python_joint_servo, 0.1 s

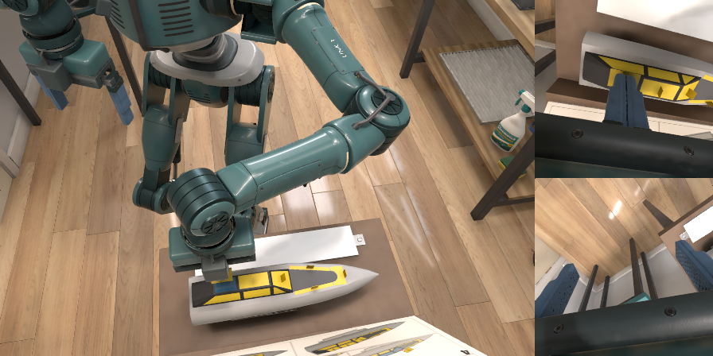R joints 106 14 -79 103 -72 100 -88, 352 11 282, 0 0 -100, 0 100 0, 110. L joints 75 47 -67 90 -100 102 -115, 506 271 145, -1 0 -100, -43 90 0, 0. Torso joints 349. Base. Camera 716 417 743, -55 -17 -82, -29 96 -1
right.servo_j([1.844, 0.241, -1.383, 1.792, -1.252, 1.751, -1.535])
right.gripper.move(0.110)
left.servo_j([1.311, 0.827, -1.164, 1.575, -1.743, 1.783, -2.004])
left.gripper.move(0.000)
torso.move(0.349)
base.move(0.000, 0.000, 0.000)

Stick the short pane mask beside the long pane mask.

left.servo_j([1.309, 0.825, -1.170, 1.541, -1.757, 1.769, -2.038])
